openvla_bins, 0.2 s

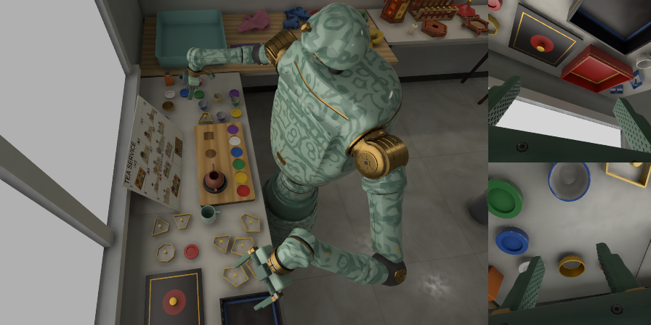R -274 -350 1362, -33 55 77, 20 84 -51, 62. L 12 340 761, -60 64 47, 47 76 -44, 110. Base. Camera 1095, 4 -52 -85

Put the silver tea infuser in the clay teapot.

117 99 149 126 138 155 144 128 128 128 128 128 128 255 128 128 128
